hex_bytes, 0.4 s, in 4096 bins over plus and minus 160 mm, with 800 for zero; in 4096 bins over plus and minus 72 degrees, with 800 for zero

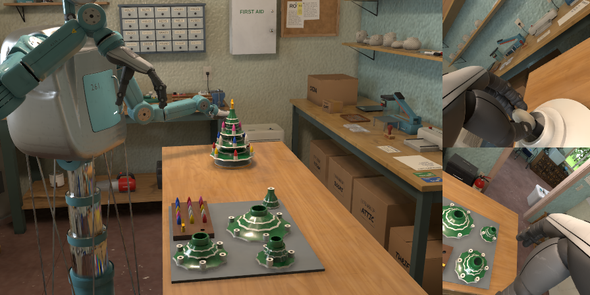R -203 206 1144, 0 100 0, 97 0 -26, 96, tips 15 -12 123, 21 106 124, 4 106 125. L 42 536 2133, 26 95 17, -79 31 -53, 13, tips 15 -32 124, 24 -61 125, 5 -60 124. Base. Camera 619, 0 28 96, 100 2 0

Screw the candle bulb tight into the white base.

80080080080080080000080080080080080080080080080080081283480284C8EFFF4800800800800800800800800800800800800
